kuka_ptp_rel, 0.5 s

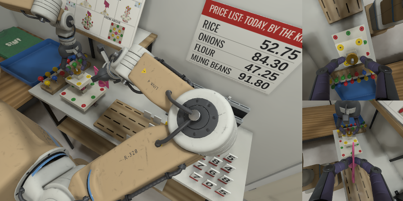R joints 141 36 -118 122 -26 19 -149, 369 -51 1161, 21 66 -72, 95 -30 0, 0, tips 0 -7 145, 0 8 146. L joints 129 9 -115 89 -72 38 153, 403 134 1069, 0 0 -100, -97 26 0, 38, tips 0 27 146, 0 -27 147. Torso joints 507. Base. Camera 31 -406 1617, 59 23 -77, 50 -86 12

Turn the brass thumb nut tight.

R: GRIP(0.4)
L: PTP_REL {A1 0.14, A2 -0.04, A3 -0.26, A4 0.12, A5 0.25, A6 0.19, A7 -2.02}
L: GRIP(25.2)
L: SET_thumb({thumb_x 0.0, thumb_y -6.5, thumb_z 0.0})
L: SET_index({index_x 0.0, index_y 7.1, index_z 0.1})
